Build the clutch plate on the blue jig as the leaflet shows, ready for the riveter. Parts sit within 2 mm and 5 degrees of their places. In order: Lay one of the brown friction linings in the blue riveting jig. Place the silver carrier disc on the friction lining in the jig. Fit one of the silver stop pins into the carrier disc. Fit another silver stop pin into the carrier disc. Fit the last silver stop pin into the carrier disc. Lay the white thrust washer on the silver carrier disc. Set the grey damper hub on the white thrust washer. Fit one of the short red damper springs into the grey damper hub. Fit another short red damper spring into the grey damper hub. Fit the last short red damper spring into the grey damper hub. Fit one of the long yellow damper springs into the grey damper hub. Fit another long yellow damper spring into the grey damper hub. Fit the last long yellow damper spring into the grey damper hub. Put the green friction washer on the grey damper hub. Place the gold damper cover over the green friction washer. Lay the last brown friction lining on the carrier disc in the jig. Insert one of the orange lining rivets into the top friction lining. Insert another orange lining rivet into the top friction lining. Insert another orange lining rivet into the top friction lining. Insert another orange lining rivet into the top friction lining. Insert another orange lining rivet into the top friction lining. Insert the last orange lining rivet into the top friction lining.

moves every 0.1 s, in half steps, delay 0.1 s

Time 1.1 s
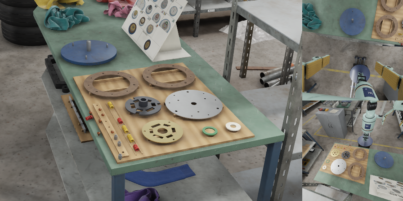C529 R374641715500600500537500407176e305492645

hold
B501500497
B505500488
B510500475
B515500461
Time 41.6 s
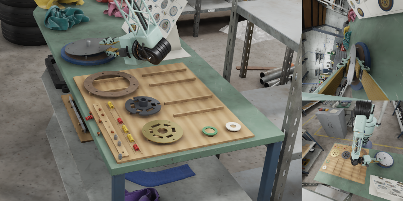C529 R456711741436530571528595485020e446589659

R516504493493500486500
R523504486492498488500
R530500483492498488500
R534500482494500489500
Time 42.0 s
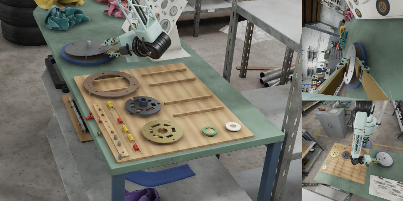C529 R459713739439538569536591481020e445585659

R534500482496502491500
R529500485497502495500
R523500488498500498500
R512502492
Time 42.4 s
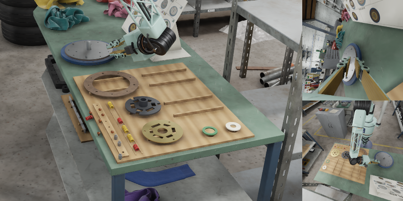C529 R466713736442544568541589478020e445583656

R505502497
hold
hold
hold
hold
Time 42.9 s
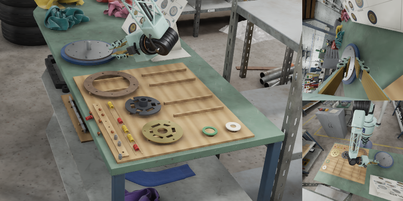C529 R467713735441544568541588478020e445584656

hold
R500484500
R500468498
R500444488498500498500
R503436474495500497500
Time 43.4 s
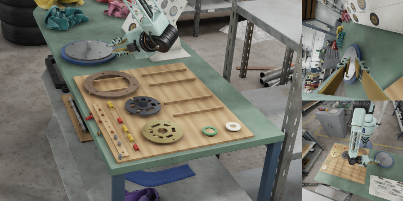C529 R467709734442544568541588478020e444582655

R503438454491502494500
R505456434489502492500
R506476409486502489500
R509492394482502488500
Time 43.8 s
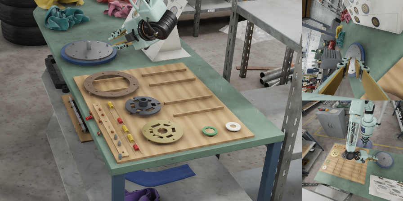C529 R468698724446551567545585472020e439567649

R508502385480502488500
R509506383478502487500
R509506383476502485500
R509504383476502485500
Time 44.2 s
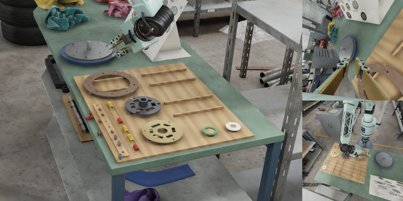C529 R470698700453564562551576460020e435555637

R509504383476500485500
R509506383474500485500
R509504383474500485500
R509504382474500487500
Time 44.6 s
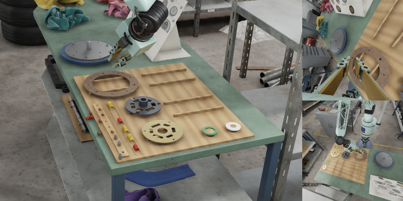C529 R471699677462576553557564449020e429545625

R509506382474500487500
R509506383474502485500
R509504383474502485500
R509504382474500487500
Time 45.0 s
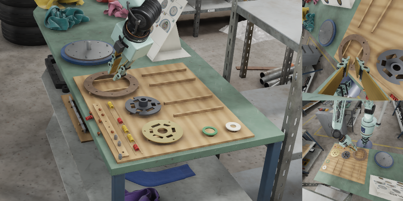C529 R473700652472586543561551439020e423537616

R509506382474500487500
R509506383474500487500
R509504383474502485500
R509504383474502485500
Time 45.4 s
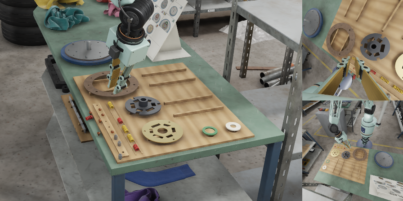C529 R475700628480593530564535432020e417531607

R509504382474500487500
R509504382474500487500
R509506382474502487500
R508504385474502485500
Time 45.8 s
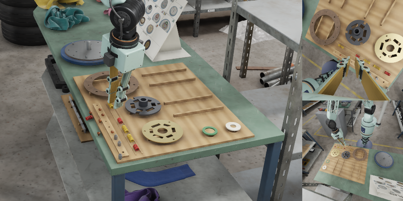C529 R476701604490598517566519427020e412526599

R510506396474502487500
R508510410478500489500
R507522436483500493500
R504536460487500495500
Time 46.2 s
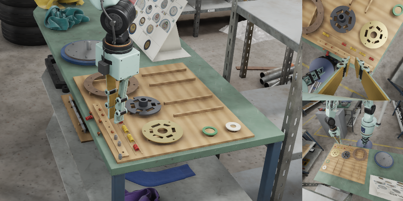C529 R478702584498600505566505425020e409524593

R502544482
R501538494
R500522500
hold
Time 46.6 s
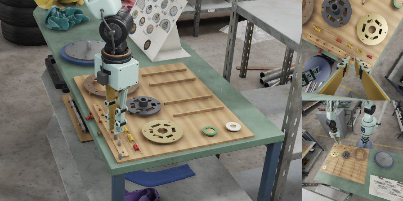C529 R478710580500600501566501425020e413527591

hold
hold
hold
hold
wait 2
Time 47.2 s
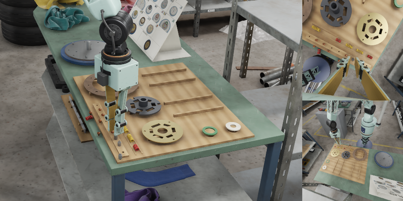C529 R478711580500600500566500425020e413528592

R500502498
hold
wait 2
R500512498
R501526496
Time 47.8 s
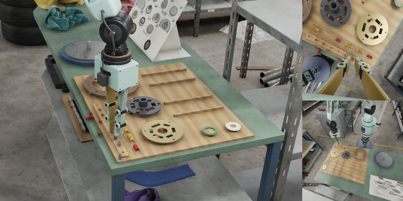C529 R478711580500600500566500425020e413528592

R501532496
R500526498
R500514500
hold
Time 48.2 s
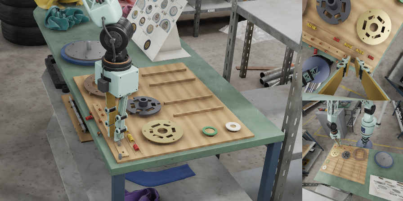C529 R478716580500600500566500425020e417532591

hold
hold
R500502500500500500480
hold
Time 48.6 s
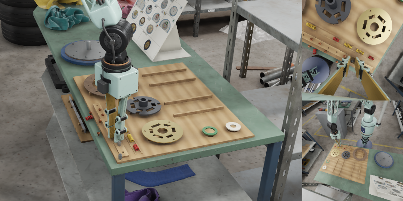C529 R478717580500600500566500425020e417532591

R500500500
hold
hold
hold
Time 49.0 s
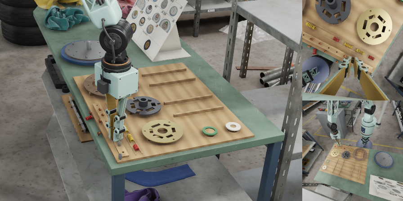C529 R478717580500600500566500425010e417532591

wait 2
R500484500
R500468502
R499444506
R497436514
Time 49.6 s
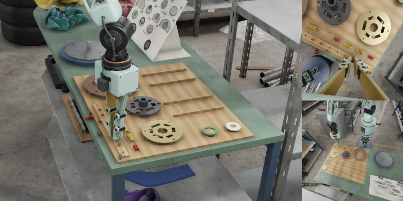C529 R478714580500600500566500425010e415530591

R491442535
R487462557
R481482584
R478490602
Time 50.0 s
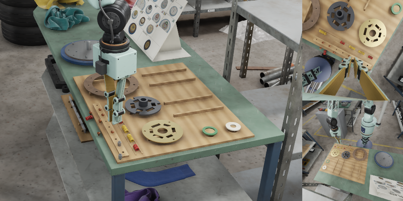C529 R476703586501600500566499425010e408522596

R475496613
R473498615
R473498617
R473496617
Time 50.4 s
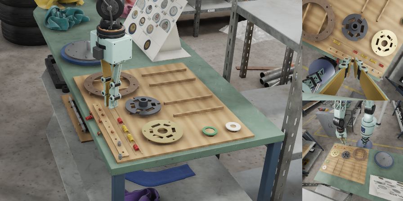C529 R472701608500600498566498425010e405519610

R475496617
R475496615
R473498615
R473498615
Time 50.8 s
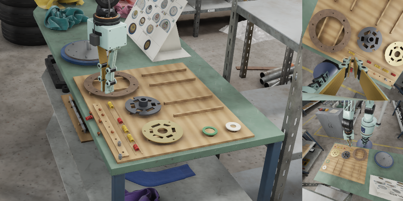C529 R466700632500600498566498425010e402517625

R473498617
R475498617
R475498617
R473498617
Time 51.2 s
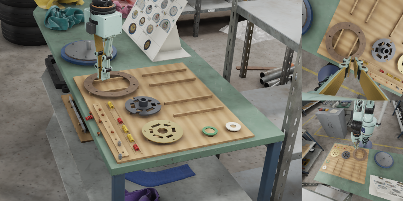C529 R461700656501600498566498425010e398517640

R473498617
R475498617
R475498615
R475498615
